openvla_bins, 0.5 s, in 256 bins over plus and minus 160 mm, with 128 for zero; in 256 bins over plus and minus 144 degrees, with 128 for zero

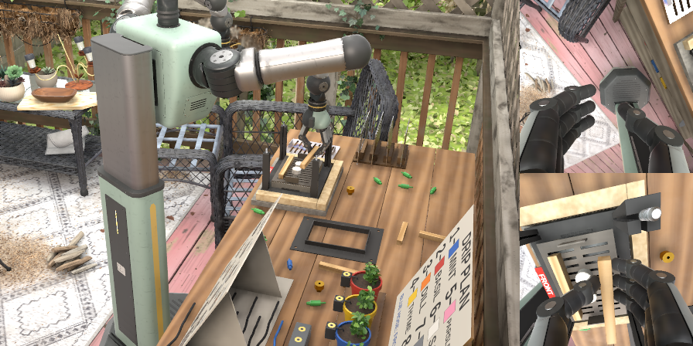R 182 -79 2234, -2 89 47, 92 19 -33, 11, tips 0 -15 144, 23 14 146, 0 14 147, -23 14 146. L -136 -319 2417, -2 88 47, 58 39 -72, 28, tips 0 24 145, 23 -22 147, 0 -22 147, -23 -22 147. Base. Camera 1113, 2 -88 -47

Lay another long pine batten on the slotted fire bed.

124 138 138 128 124 126 0 128 128 128 128 128 128 128 128 128 128 128 128 128 128 128 128 128 128 57 128 128 128 128 128 128 128 128 128 128 128 128 128 128 128
